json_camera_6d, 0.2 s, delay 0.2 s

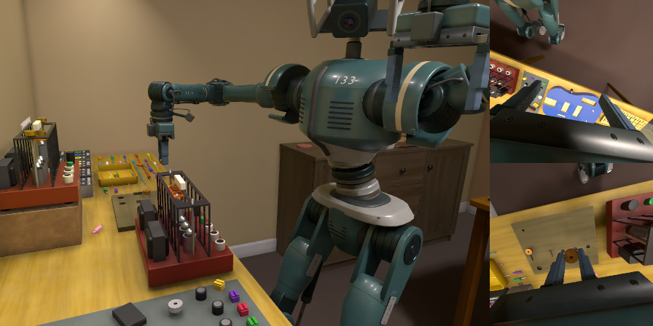R -255 -11 1088, -2 97 25, 43 24 -87, 25. L 272 -96 511, -3 97 25, 56 22 -80, 110. Base. Camera 437, 2 -97 -25
{"right": {"position": [-0.255, -0.011, 1.088], "rotation": [0.902, -0.088, 0.423, 0.431, 0.239, -0.870], "gripper": 0.025}, "left": {"position": [0.272, -0.096, 0.511], "rotation": [0.830, -0.118, 0.545, 0.557, 0.220, -0.801], "gripper": 0.110}, "base": [0.000, 0.000, 0.000]}

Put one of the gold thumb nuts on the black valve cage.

{"right": {"position": [-0.224, -0.026, 0.993], "rotation": [0.736, -0.158, 0.658, 0.677, 0.199, -0.709], "gripper": 0.000}, "left": {"position": [0.272, -0.096, 0.511], "rotation": [0.830, -0.118, 0.545, 0.557, 0.221, -0.801], "gripper": 0.110}, "base": [0.000, 0.000, 0.000]}
